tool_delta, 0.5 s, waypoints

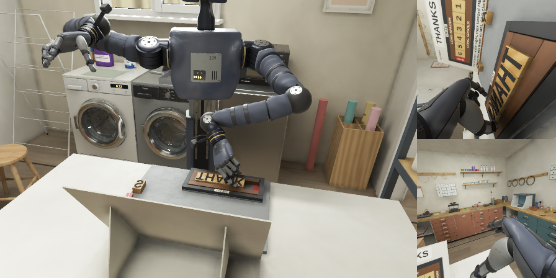R -382 196 843, 26 64 -72, -76 -33 -56, 96, tips 15 -12 123, 21 106 124, 4 106 125, -13 107 122, -28 104 102. L 113 572 847, 67 72 -17, 24 0 97, 40, tips 14 -9 124, 15 -84 125, 6 -44 67, -10 -41 59, -22 -40 53. Base. Camera 627, 1 45 89, 100 -3 0

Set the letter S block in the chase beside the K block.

R500500500500500500500 L535483439525501527501t501499500i500499500m500500507r500500504l500500504 B500500500
